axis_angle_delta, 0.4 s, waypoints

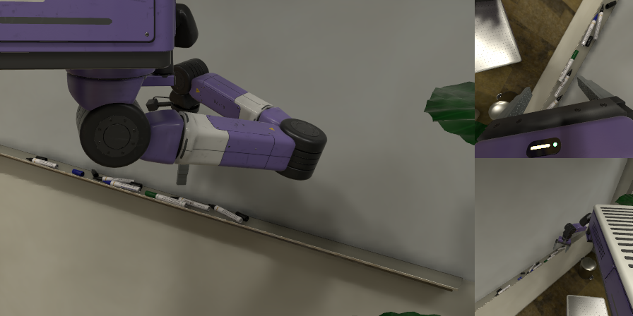R 497 403 1005, -4 26 -96, 2 97 26, 110. Camera 256 -986 1548, 26 90 -34, 96 -26 4

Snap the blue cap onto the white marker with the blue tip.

position: -3.6 1.9 -0.8; rotation: 0.80 0.55 -0.22 3.5
